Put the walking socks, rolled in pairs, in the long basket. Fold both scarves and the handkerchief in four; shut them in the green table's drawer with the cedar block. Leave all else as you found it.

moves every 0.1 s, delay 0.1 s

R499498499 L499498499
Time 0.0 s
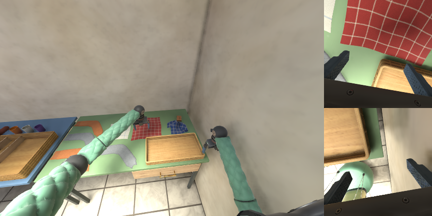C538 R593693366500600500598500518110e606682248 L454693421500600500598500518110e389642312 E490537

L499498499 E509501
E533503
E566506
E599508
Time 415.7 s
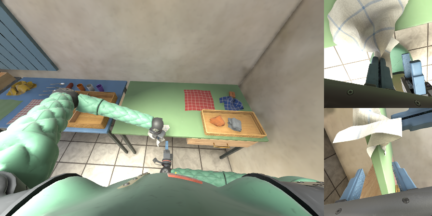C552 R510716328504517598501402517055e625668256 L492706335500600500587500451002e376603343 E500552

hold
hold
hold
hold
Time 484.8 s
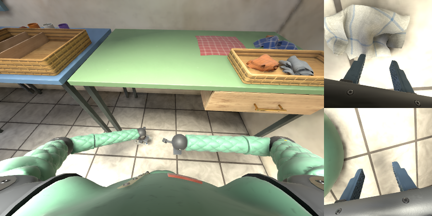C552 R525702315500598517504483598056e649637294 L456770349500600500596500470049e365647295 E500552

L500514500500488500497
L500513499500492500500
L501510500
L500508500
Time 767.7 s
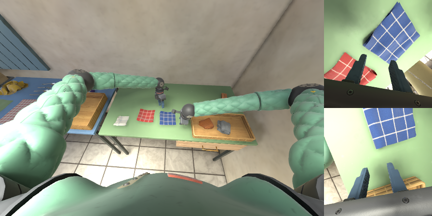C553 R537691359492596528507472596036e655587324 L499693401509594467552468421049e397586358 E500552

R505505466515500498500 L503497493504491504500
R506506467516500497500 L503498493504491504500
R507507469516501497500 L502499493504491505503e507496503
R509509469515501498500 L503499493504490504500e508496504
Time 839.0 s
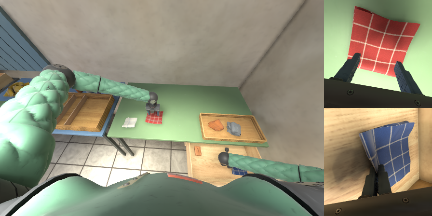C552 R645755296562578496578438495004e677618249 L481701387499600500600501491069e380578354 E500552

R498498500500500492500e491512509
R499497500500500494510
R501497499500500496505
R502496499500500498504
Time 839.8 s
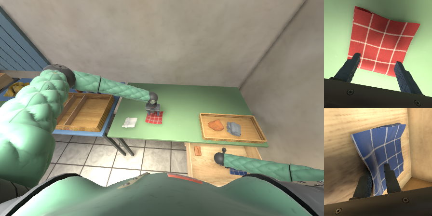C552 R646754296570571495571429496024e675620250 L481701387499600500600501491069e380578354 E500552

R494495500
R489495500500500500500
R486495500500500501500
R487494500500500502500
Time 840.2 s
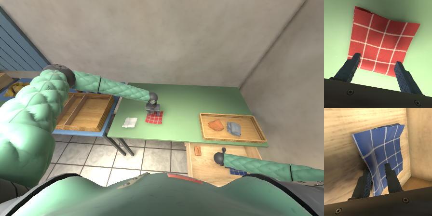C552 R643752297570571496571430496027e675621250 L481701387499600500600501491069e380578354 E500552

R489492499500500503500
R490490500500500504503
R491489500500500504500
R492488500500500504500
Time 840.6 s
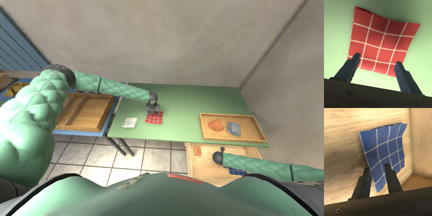C552 R639750297567574496574433496027e676619250 L481701387499600500600501491069e380578354 E500552

R494491499
R498496499501500501500
hold
hold
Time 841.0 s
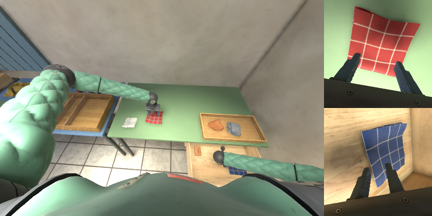C552 R637747297564577496577436495030e678617249 L481701387499600500600501491069e380578354 E500552

hold
hold
R496492500500500503500 L499499499
R493485500500500506504
R490476500500500509500 L499499500
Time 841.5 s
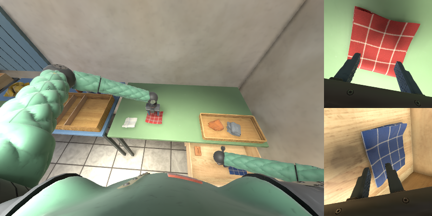C552 R636746297563578496578437495030e678616249 L481701387499600500600501491069e380578354 E500552

R486472500501500511507 L499500501501501500500
R482467501501500513500 L499500501
R479466501501500515503 L499501501500501499500
R477469500501500516500
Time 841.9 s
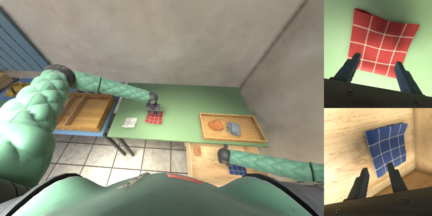C552 R630733298547588497588453495040e685601247 L481702388499600500599501490069e380578354 E500552

R475471501501499516500 L499501500
R474475502503495511500
R473476503507490507505 L499501499501501500500
R472477504508488505500 L499501499
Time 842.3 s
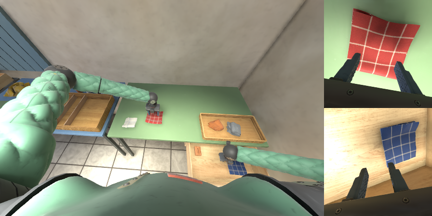C552 R619722299530596503596471498045e689592245 L481703388500600500599500489069e380579354 E500552

R469477504508487504503 L499501499
R467478504509487504500 L499501500
R465478504509487504500e500501503 L499501499
R465481504509488504500e499504504 L499501499
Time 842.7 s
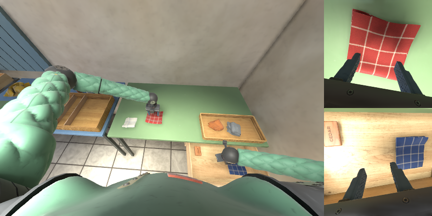C552 R606712301521596520596476514048e689591245 L481704388500600501599500489069e380580354 E500552

R464483504509488504505 L499502499
R464486504508487504500 L500502499
R464488504508487504500 L500502499
R466492504509488503500 L499501499
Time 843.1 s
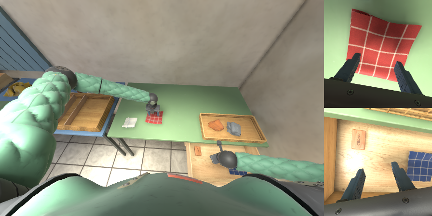C552 R591706303511593534593479529053e688594245 L481705388500600501599500489069e381580354 E500552

R466494505510488501503 L499501499
R468497505510489497500 L499502499
R469497506510490493500 L499502499500501500500
R469497507510491492500 L499501498
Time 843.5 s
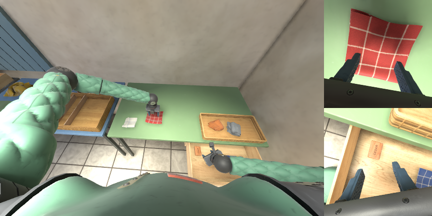C552 R577704306505588548587473541056e683606246 L481706388500600501599500489069e381581354 E500552

R468497508511492492500e480538510 L499501499
R468498507511492491500 L499502499
R470497508510491491503 L499502499
R469498507510491492500 L499501499
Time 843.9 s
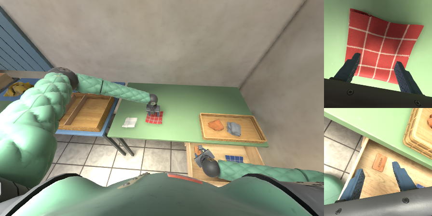C552 R564703309508578562577456546056e674622248 L481707388500600500599500488069e382582354 E500552

R470497508511491492504 L499501499
R471497507511492492500 L499501499
R471497506511492491500e478527512 L499502499
R472497506511491491500e480523512 L499502499
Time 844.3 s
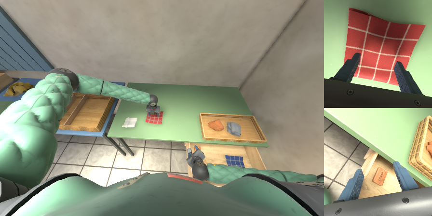C552 R552703313508567574565440547060e665635251 L481708388500600500599500488069e382583354 E500552

R474497506510491491500e482520510 L499502499
R476497505510492491500e482519509 L500501499
R478497504510493491503 L500502499
R480500502510494490500 L499502499
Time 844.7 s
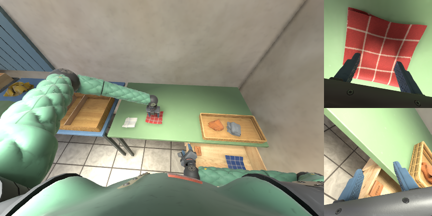C552 R543702315507555583552427545060e660641253 L481710388500600500599500488069e383583354 E500552

R480501502510495489504 L499502499
R481504502510496488500 L499502499e506502502
R482507502511496488500 L499503499
R483509502510496488500 L499503499
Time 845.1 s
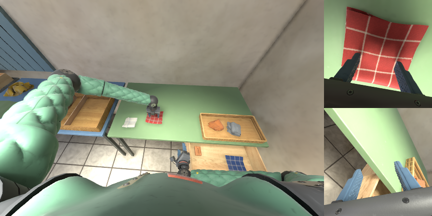C552 R534703317508539592534412535064e649651256 L481712388500600500599500488069e384584354 E500552

R483510501510496488500e479516510 L500503499
R485511501510497489503e480514511 L500503499
R486512501510497489500 L500503499
R487512501509496489500 L500503499
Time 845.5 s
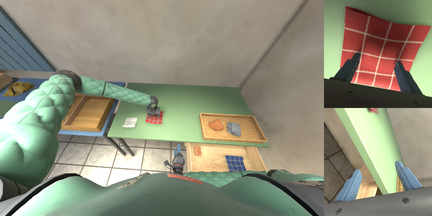C552 R527708318509523597516404522067e641658259 L482714388500600500599500488069e384585354 E500552

R489512500508496490500 L500503499
R492508500506498493500 L499502499
R495506499504499495500
R497503499502499497500 L500499499
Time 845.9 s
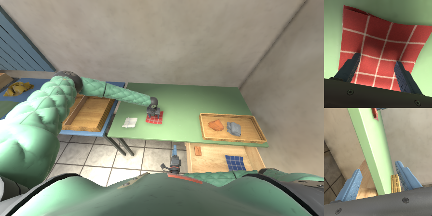C552 R523713318507512599503401511067e636661260 L481715388500600500599500488069e385586354 E500552

hold
hold
hold
L499499499
L499500499
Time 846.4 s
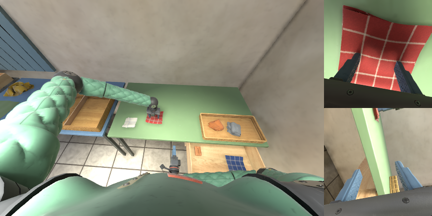C552 R523714318506511599501401511067e635661260 L482715388500600500599500488069e385586354 E500552

L500501499
L500501499
L500501499
L499501499
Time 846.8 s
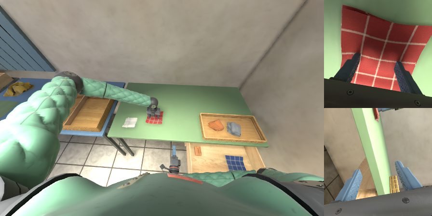C552 R523714318506511599501401511067e635661260 L482716388500600500599500488068e385587354 E500552

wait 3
L499501499
hold
hold
L503501497
L506501494
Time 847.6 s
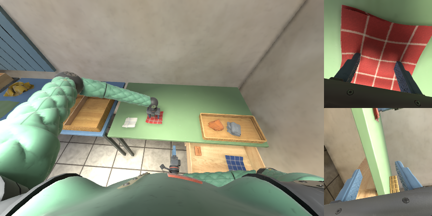C552 R523714318506511599501401511067e635661261 L482716388500600501599500488068e385587354 E500552

L511501492
L514501490
L517501488
L518501486500499500500
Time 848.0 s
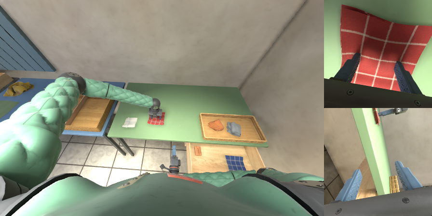C552 R523714318506511599501401511067e636661260 L488716385500600501599500488068e389589355 E500552

L518501485e515507504
L517501485e516505505
L517501485
L518501484
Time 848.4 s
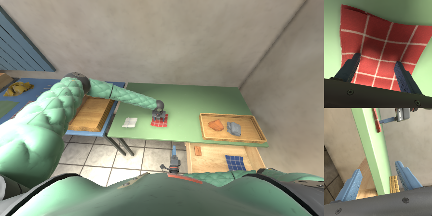C552 R523714318506511599501401511067e635661260 L495716379500600501599500489068e393590356 E500552

L517501483500499500500
L515501483
L515501484499499500500
L515501484e515506503
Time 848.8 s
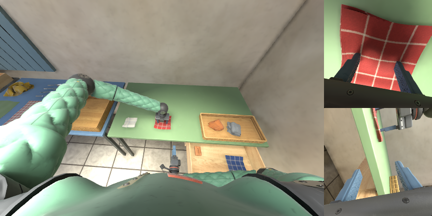C552 R523714318506511599501401511067e635661260 L503716373500600500600500490068e398593357 E500552

L515501483
L514501482
L514500482500499500500
L514501482
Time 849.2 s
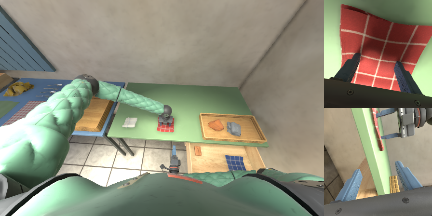C552 R523714318506511599501401511067e635661260 L509716367500600500600500491068e402594358 E500552

L513501482
L512500482
L512501482500499500500e513506501
L512501482
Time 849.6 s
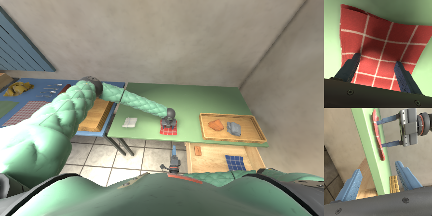C552 R523714318506511599501401511067e635661261 L515716360500600500600500492068e406597358 E500552

L512501482
L511500481
L510501480
L510501479500499500500e511507500
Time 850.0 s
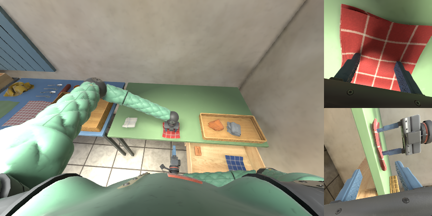C552 R523714318506511599501401511067e635661260 L520716352500600500600500492068e410600358 E500552

L508500481
L507501483
L506501485
L504500488
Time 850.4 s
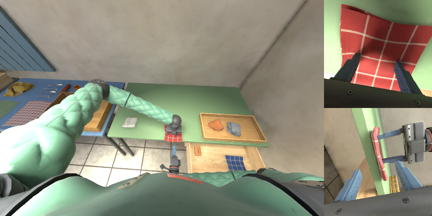C552 R522714318506511599501401511067e635661261 L523716346500600500600500493068e413601358 E500552

hold
hold
hold
R499499501501500500500
R500500503
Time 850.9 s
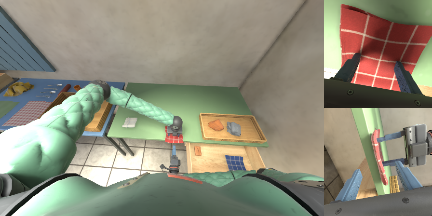C552 R522714319506511599501401511067e635661261 L524716345500600500600500493068e414602358 E500552

R501501506501500500500
R502501509502500499497
R501501511
R501501511502499500500
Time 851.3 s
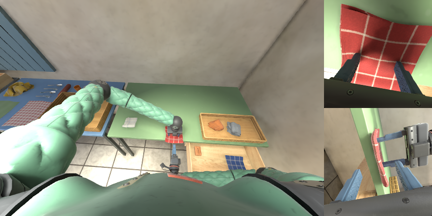C552 R523715322506508599500400508066e635661262 L524716345500600500600500493068e414602358 E500552

R501500512e499497511
R501499513501500500500
R500499513501500500500
R500499512501500500496
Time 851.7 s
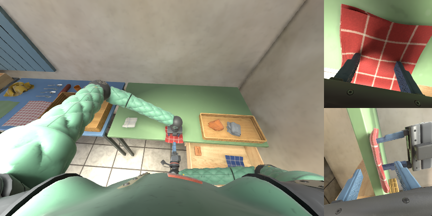C552 R524715327506507600501400506064e635660265 L524716345500600500600500493068e414602358 E500552

R500499511
R500499510
R500499507501500499500
R499498505501500499485
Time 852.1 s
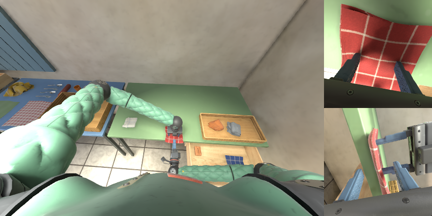C552 R524715332506506600501400506060e634660267 L524716344500600500600500493068e414602358 E500552

R499498502
R499498500
R499498499500500500485
hold
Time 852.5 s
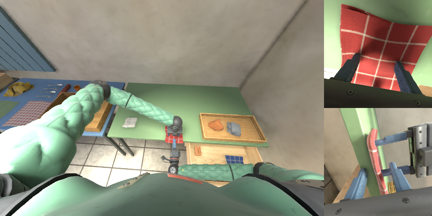C552 R524715333506505600500400505035e634660267 L524716344500600500600500493068e414602358 E500552

R499499499500500500486
R499500499
R499501499500500500484
R499501499
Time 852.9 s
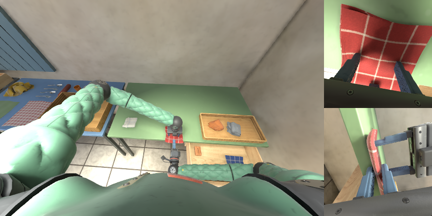C552 R524715333506505600500400505006e634660267 L524716344500600500600500493068e414602358 E500552

R499501499
R500501499
R500501499
hold
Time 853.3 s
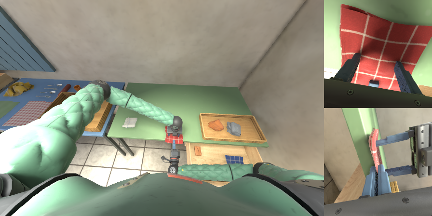C552 R524716333506505600500400505003e634660267 L524716344500600500600500493068e414602358 E500552

hold
hold
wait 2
L498493499
L498486499
